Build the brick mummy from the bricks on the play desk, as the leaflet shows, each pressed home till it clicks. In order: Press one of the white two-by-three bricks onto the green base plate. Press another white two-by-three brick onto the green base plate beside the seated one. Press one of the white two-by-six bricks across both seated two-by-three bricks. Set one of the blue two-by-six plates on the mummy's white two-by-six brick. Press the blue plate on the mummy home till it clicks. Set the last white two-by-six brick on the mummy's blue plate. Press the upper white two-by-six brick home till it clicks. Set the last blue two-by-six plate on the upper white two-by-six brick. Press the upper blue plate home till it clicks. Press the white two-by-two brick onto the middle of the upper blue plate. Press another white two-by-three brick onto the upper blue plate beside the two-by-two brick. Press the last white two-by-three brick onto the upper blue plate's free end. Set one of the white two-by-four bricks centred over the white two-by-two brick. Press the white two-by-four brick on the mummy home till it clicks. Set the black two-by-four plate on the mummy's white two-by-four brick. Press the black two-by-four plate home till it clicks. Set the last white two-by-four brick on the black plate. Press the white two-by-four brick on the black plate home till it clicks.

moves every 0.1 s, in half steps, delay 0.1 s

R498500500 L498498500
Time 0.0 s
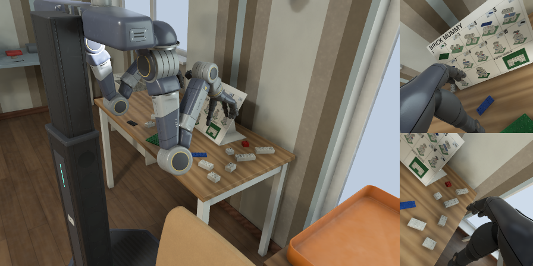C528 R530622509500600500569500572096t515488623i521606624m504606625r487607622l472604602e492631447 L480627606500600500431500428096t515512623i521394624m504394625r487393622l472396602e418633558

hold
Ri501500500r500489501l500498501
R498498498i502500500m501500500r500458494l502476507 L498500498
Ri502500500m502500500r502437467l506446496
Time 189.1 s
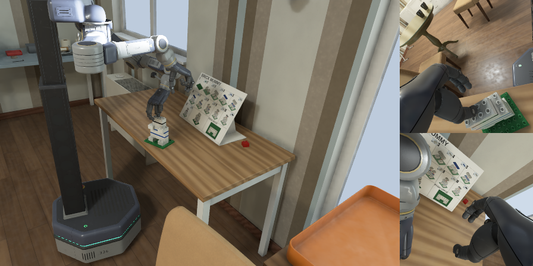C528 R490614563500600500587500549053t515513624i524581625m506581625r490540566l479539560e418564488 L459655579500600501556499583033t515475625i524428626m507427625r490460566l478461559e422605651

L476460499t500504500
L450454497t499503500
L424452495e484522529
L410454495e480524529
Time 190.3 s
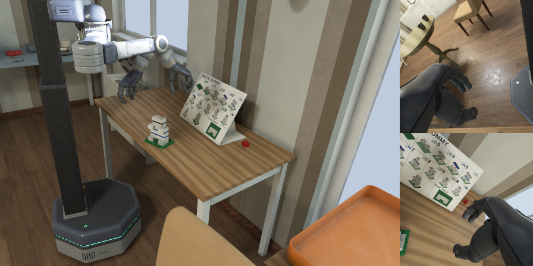C528 R490614563500600500587500549053t515513624i524581625m506581625r490540566l479539560e419564488 L427634577500600501556500583036t515479625i524428626m507427625r490460566l478461559e415613659

hold
hold
hold
hold
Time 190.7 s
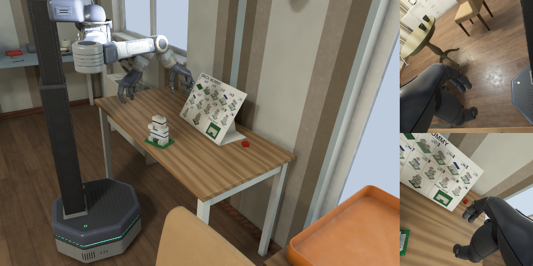C528 R490614563500600500587500549053t515513624i524581625m506581625r490540566l479539560e419564488 L428634577500600500556500583036t515479625i524428626m507427625r490460566l478461559e415614659

hold
hold
hold
hold
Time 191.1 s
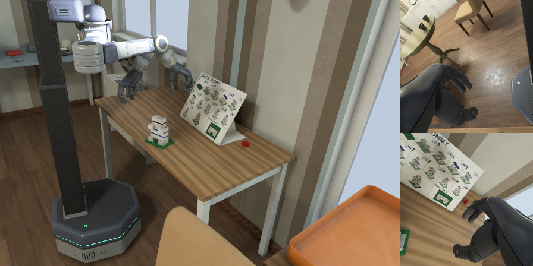C528 R490614563500600500587500549053t515513624i524581625m506581625r490540566l479539560e419564488 L428634577500600500556500583036t515479625i524428626m507427625r490460566l478461559e415614659

done
